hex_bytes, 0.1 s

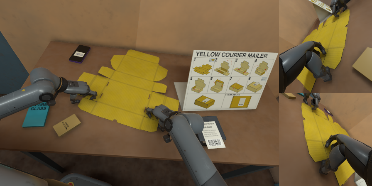R 145 650 326, -6 99 9, -56 -11 82, 30, tips 16 15 108, 27 78 109, 6 44 75, -13 40 67. L -196 650 422, 10 99 5, -91 11 -40, 30, tips 17 -15 108, 27 -78 109, 6 -44 75, -13 -40 66. Base. Camera 654, 9 80 60, 99 -11 0

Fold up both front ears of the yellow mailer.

800800800800800800B0D8008008008008008008008008008008008007FE7FD7FE800800800B1D800800800800800800800800800800800800800800800
